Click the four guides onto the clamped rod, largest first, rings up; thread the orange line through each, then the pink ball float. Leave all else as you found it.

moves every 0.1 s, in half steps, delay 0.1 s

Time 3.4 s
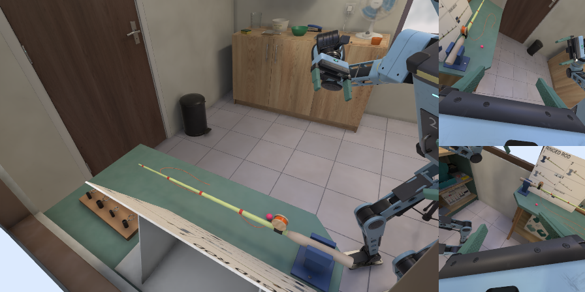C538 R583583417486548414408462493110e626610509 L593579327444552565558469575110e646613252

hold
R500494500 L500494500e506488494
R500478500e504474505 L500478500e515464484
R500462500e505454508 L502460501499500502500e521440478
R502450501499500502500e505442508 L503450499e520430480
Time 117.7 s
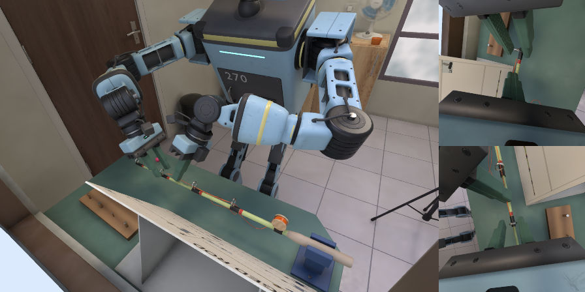C538 R450614369537590475445500416027e408570456 L462615362451583475547550573000e563577356

hold
hold
hold
R500500500
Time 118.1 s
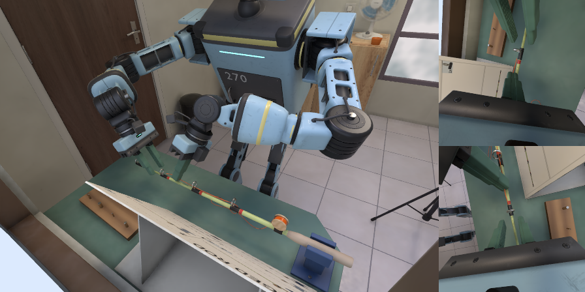C538 R446614372539588474445500416027e406572460 L462615362451583475547550573000e563577356

hold
L495498504
L486496507
L480498509
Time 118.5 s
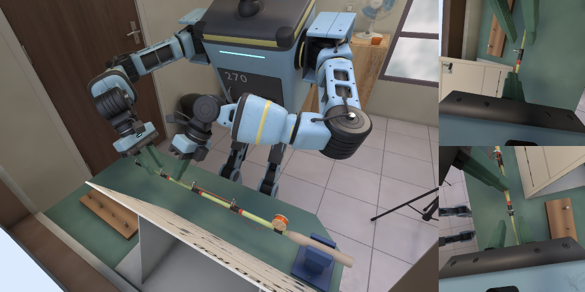C538 R446614372539588474445500416027e406572460 L462615363451583475547550573000e563577356

L479500510
L482502510
L483504511
L483506511
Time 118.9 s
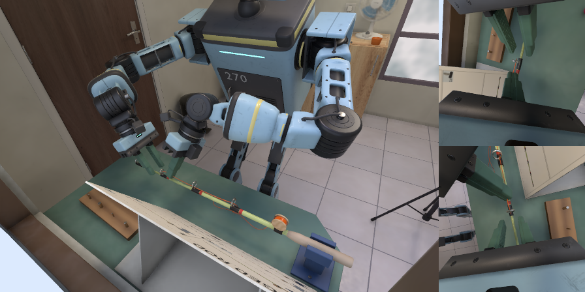C538 R446614372539588474445500416027e406571460 L457615365451583475547550573000e558577357

L481504511
L486502507
hold
hold
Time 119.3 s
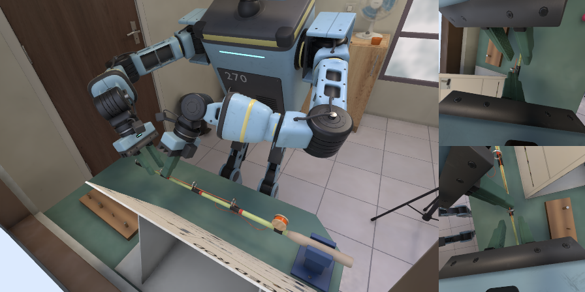C538 R446614372539588474445500416027e406571460 L454616367451583475547550573000e554578359

L500500500
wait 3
R503502495
R505502492500500500473
R504502493
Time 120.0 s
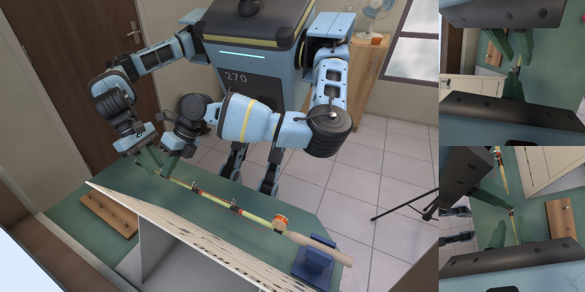C538 R446614371539588474445500416027e406572460 L454616367451583475547550573000e554578359

hold
hold
L500500500500500500528
hold
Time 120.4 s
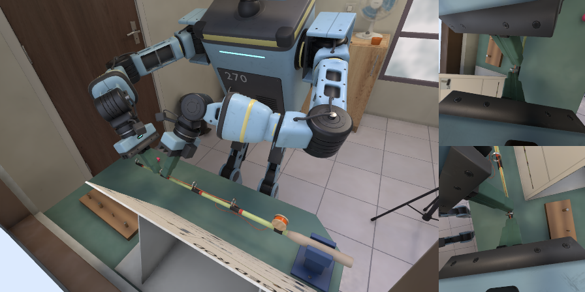C538 R446615370539588474445500416000e407572459 L454616367451583475547550573000e554578359

hold
hold
R496500502 L496500502
R481498511501500503500 L481500511
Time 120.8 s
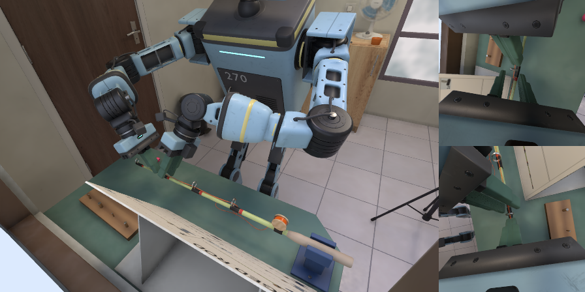C538 R446615370539588474445500416000e407572459 L454616367451583475547550573028e554578359

R465496525502500504500 L463498524
R453494532504500505500 L453498532
R452494533504500505500 L450498532
R454494530504500505500 L453496532
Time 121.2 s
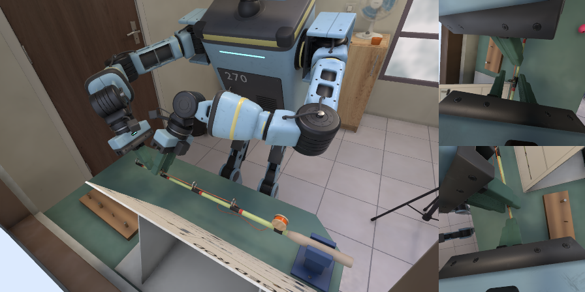C538 R440614375537590476445500416000e404571463 L447616371451583475548550573028e547578361

R461496527504500505500 L461496527
R477498516 L477498516
hold
L500500500
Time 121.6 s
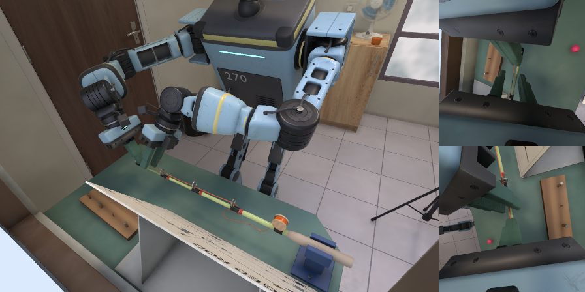C538 R432613380534591477445500417000e401569468 L439615377451583475547550573028e539577365

hold
hold
hold
hold
hold
